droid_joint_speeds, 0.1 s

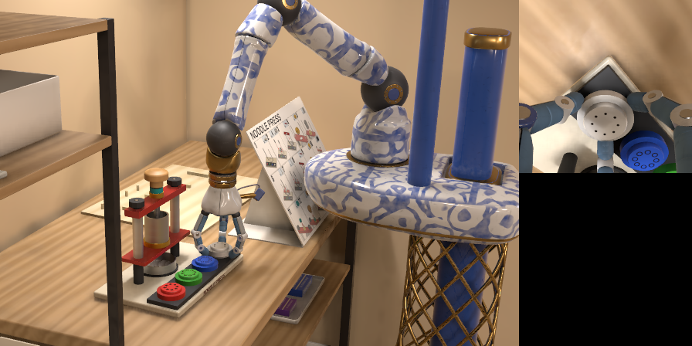R joints -35 48 22 108 -37 30 -23, 331 351 40, 2 -1 -100, -28 96 -1, 50, tips 0 -33 146, 28 17 146, -30 17 146. Torso joints 595. Base. Camera -263 1782 725, 32 -90 -31, -94 -34 3

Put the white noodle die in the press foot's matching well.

[0.00, -0.01, 0.00, 0.02, 0.00, -0.01, 0.01, 0.73, 0.000, -0.055, 0.015, 0.070, 0.035, 0.020, -0.070, 0.035, 0.020, 0.000, 0.000, 0.000, 0.00]
